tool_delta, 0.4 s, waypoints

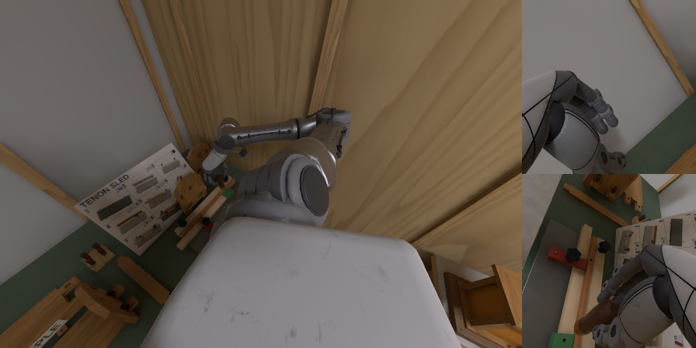R -182 558 512, 2 98 22, -78 15 -61, 25, tips 15 28 134, 26 68 135, 7 70 136, -12 47 60. L -649 387 -99, -29 91 28, 66 41 -63, 32, tips 15 -27 134, 25 -75 135, 7 -74 135, -11 -75 131. Base. Head -81 46. Camera 1590, 0 72 70, 100 0 0

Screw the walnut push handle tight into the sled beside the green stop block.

R500415526498506454485t499514497i499494498m499492497r500500500 L500500500t500499500 B500500500 E501500
